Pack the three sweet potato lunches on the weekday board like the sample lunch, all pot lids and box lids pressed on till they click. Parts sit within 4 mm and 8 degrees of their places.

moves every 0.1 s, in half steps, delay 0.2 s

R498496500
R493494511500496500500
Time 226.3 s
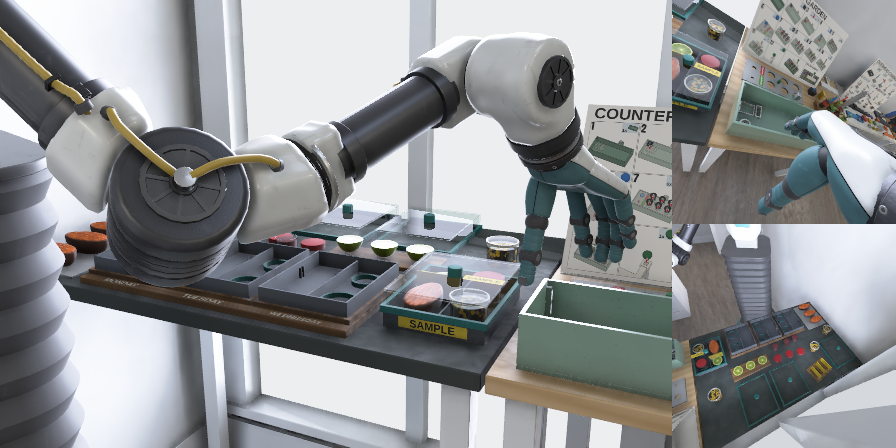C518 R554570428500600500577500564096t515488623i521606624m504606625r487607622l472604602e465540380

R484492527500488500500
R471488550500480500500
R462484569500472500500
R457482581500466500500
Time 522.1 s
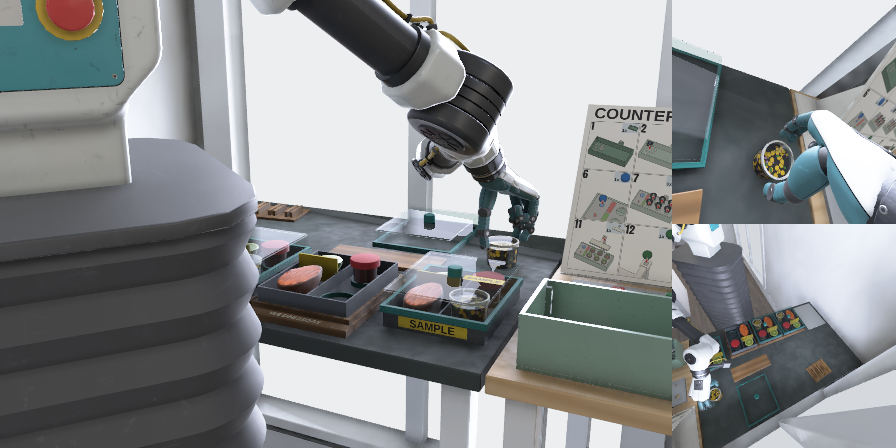C518 R568603549499600499585501553068t515505624i523588625m506588625r490540566l478539559e531532458

hold
hold
hold
hold
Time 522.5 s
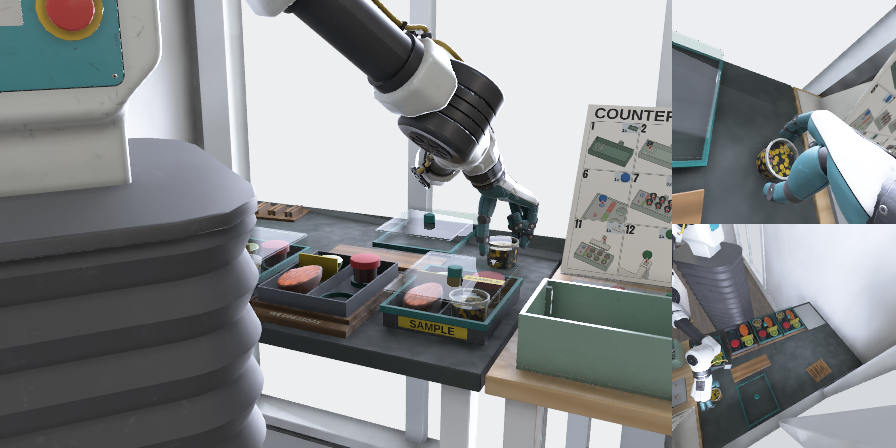C518 R568606549500600500585501553068t515505624i523588625m506588625r490540566l478539559e528535459

hold
hold
hold
R500494498
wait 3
Rt500506500i500495500m500494500
Rt500512500i500489500m500488500
Rt500512500i500489500m500488500
Rt500502500i500499500m500499500
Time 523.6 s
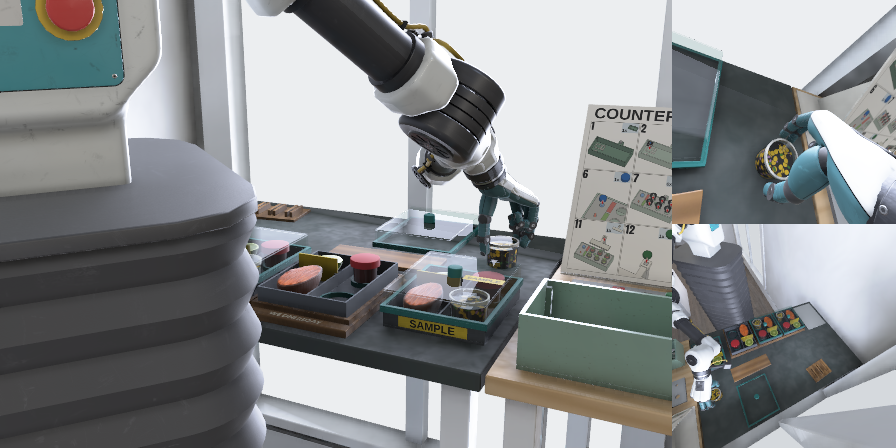C518 R568605549500600500585501553066t515506624i523587626m506587625r490540566l478539559e528535459

Rt500506499i500499499m500499499r500500499l501500499
Rt501512498i500496499m500496498r500500497l501500497
R498494498t501513498i500494499m500494498
R498486498t501514499i499491500m500492499r500500497l501500497
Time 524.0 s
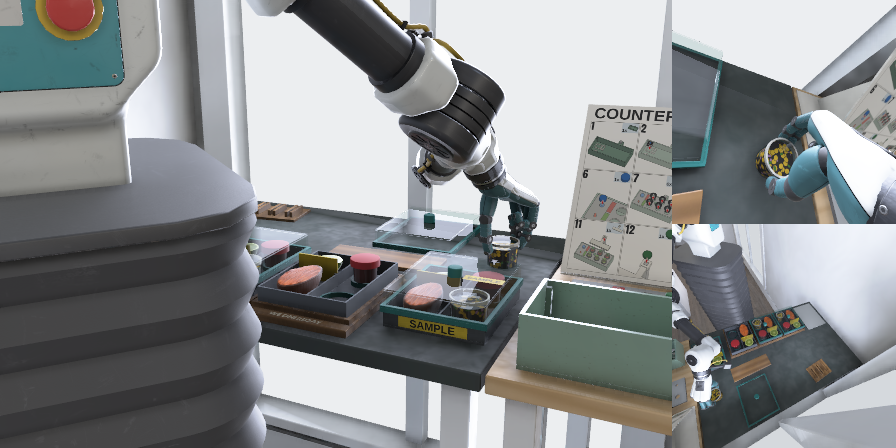C518 R568605549500600500585501553052t515513625i524580626m506580626r490540566l478539559e528535459

R498474498m500492499r500500497
R498456498l500500498
R496442498t501514498r500500497l500500498
R482430499
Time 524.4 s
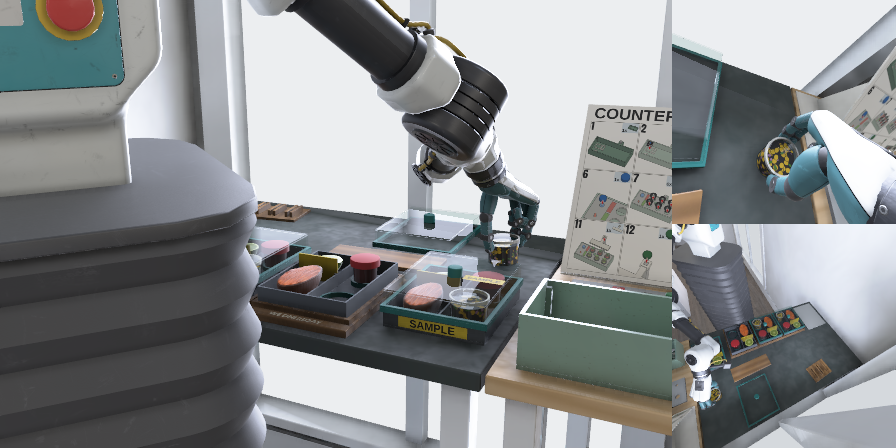C518 R568604549500600500585500553048t515515624i524579626m506578625r490540562l479539556e530533458

R462428497r500501497l500501498
R427444495
R399462495
R381482494r500501499l500501499
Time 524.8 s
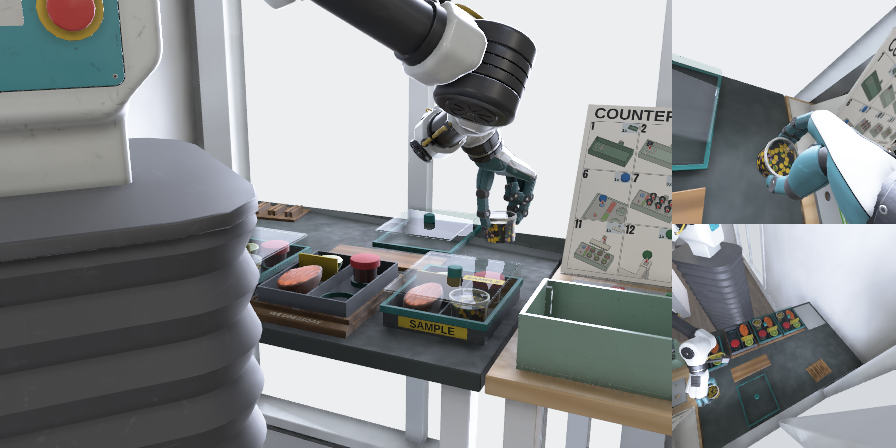C518 R565593549500600500585500553048t515515625i524578626m506578625r490540559l479540553e538522456

R377490494
R377496488
R380496480500500500500r499501499l500501499
R385498462
